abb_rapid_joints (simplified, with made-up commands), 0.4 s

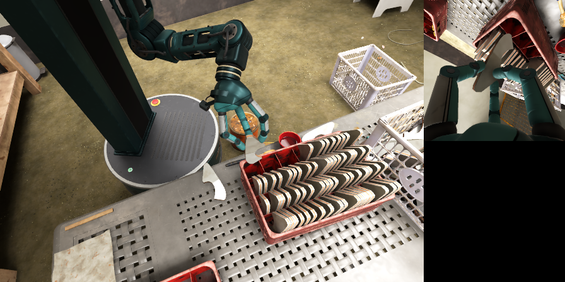R joints 15 -2 107 -56 -95 -52, 400 -239 227, 43 -51 -74, 75 66 -2, 25, tips 0 -28 153, 5 3 144, -25 14 152. Torso joints 414. Camera 396 -575 697, -16 56 -81, 99 13 -10
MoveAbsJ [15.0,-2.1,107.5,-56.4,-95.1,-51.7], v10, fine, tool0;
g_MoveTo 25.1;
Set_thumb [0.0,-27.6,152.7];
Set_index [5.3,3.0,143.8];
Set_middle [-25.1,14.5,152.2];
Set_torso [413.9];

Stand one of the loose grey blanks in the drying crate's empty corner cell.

MoveAbsJ [15.8,-2.8,106.9,-56.3,-90.0,-54.9], v20, fine, tool0;
g_MoveTo 10.4;
Set_thumb [0.0,-9.4,145.6];
Set_index [5.2,3.2,143.8];
Set_middle [-3.5,1.7,141.7];
